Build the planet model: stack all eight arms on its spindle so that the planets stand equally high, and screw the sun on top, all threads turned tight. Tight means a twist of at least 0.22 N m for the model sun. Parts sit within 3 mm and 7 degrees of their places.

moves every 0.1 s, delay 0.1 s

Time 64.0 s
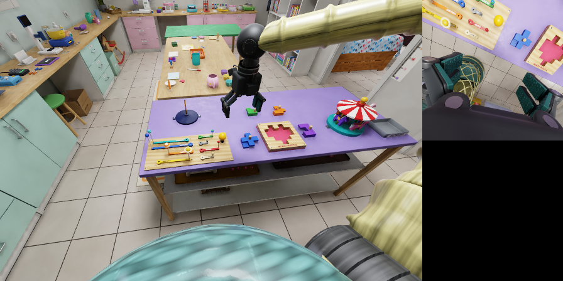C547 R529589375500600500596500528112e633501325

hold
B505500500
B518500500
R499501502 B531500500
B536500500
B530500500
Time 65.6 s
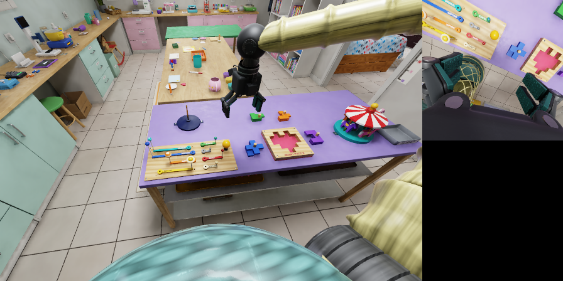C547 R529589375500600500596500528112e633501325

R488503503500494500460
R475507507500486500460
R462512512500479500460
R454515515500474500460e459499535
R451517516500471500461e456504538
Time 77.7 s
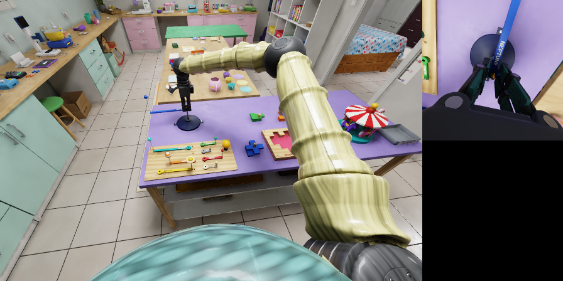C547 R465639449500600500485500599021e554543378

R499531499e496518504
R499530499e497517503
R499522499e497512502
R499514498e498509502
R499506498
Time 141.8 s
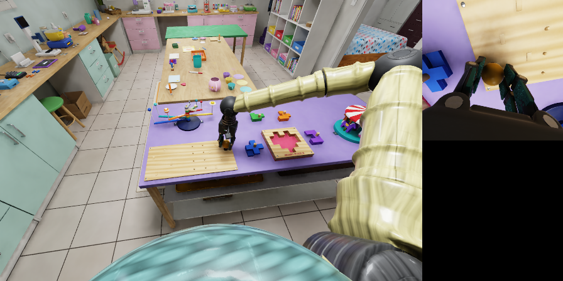C547 R520653392500600500407500536040e622543357

R499500500500500499494
R500500500
hold
hold
R500489500
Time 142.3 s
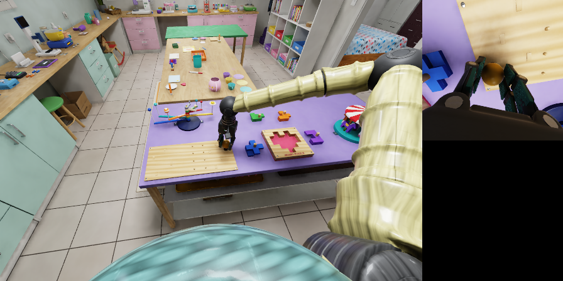C547 R520653392500600500407500536040e622543357

R498478501e503493496
R489470509e496490500
R480468519e484487507
R473468527e476485511
R471471528500500500500e473486512
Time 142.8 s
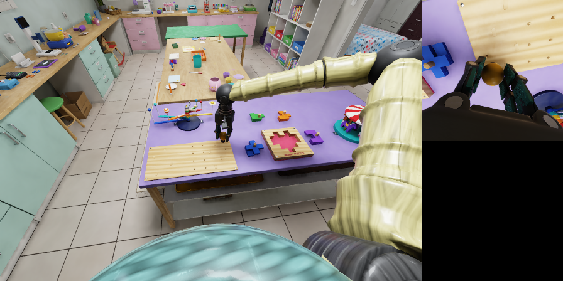C547 R513639399500600500407501536040e617538359

R470471529e472488512
R470471529e471489512
R470471530e468489512
R470472530e469490511
R469474530e467492511
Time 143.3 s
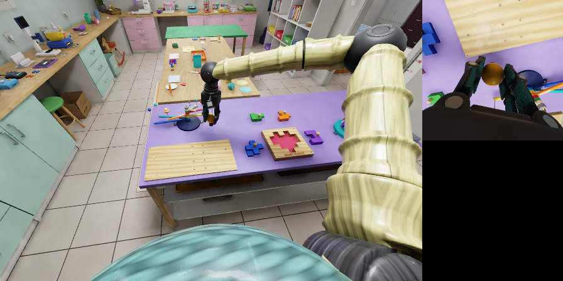C547 R497623416500600499407501536040e600532365

R468478531e465494511
R466484533e461498512
R465489534e459502513
R465494535e456505513
R465498536e455508512
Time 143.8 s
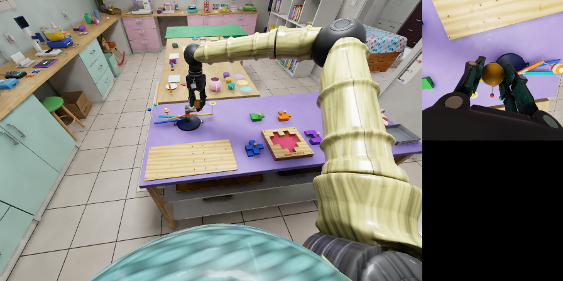C547 R479615434500600499407501536040e578531372

R466501534e455511511
R468501532e457512509
R475504524
R485508515
R494508507
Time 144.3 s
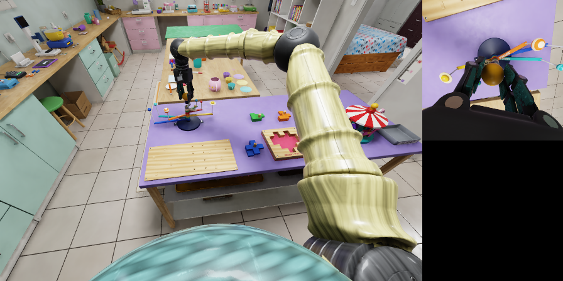C547 R465617448501600499407501536040e558537376

R499506502
R500503500
hold
hold
R500500499
R500502499
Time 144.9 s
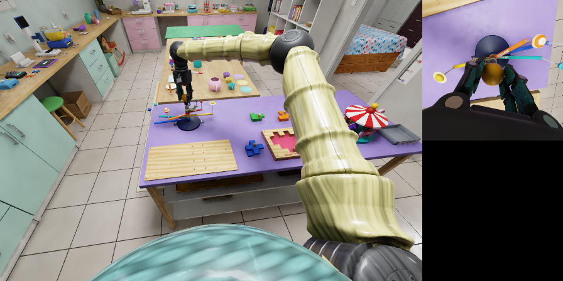C547 R465619449500600500407500536040e557538376

R500504500
R500505500
R500505500
R500504499
R500504499
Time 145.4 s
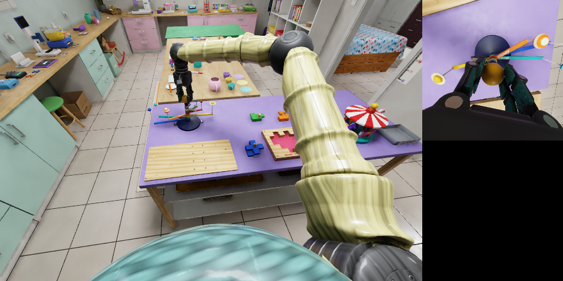C547 R465621449500600500407500536040e557539377

R500505500
R500505500
R500505500
R500500500500500500500
R500500499
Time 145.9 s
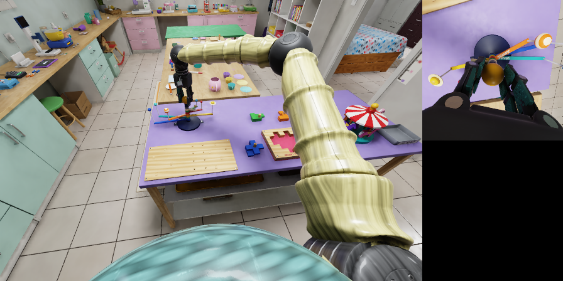C547 R465622449500600500407500536040e557539377

hold
hold
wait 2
R500500499500509500500
R500500499500520500500
R500500499500534500500e497495499
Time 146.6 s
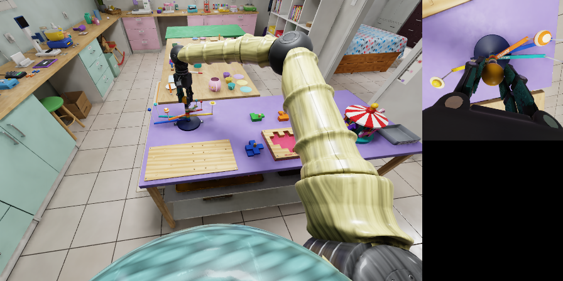C547 R465622449500600500413500549040e557538377

R501500499500546500500
R501500499500552500500
R501500499500554500500e495489497
R501500499500554500500
R501500499500553500500e494489497
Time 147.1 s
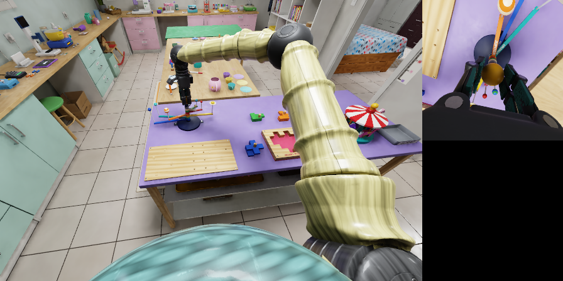C547 R465622449500600500485500599040e554533375

R501500499500554500500
R501500499500554500500e493488496
R501500498500553500500
R501500498500554500500e491488496
R501500498499554500500
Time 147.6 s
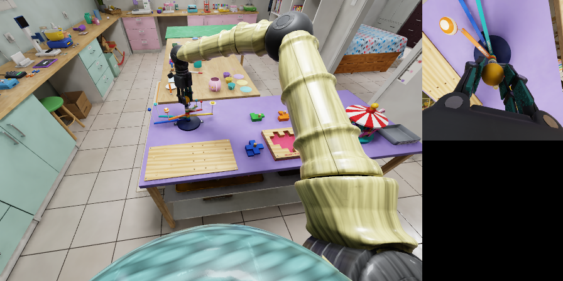C547 R464622449500600501574500567040e550526373

R501500498499553500500
R501500498499554500500e488487495
R501500498499554500500
R501500498499554500500e487488495
R501500498499553500500
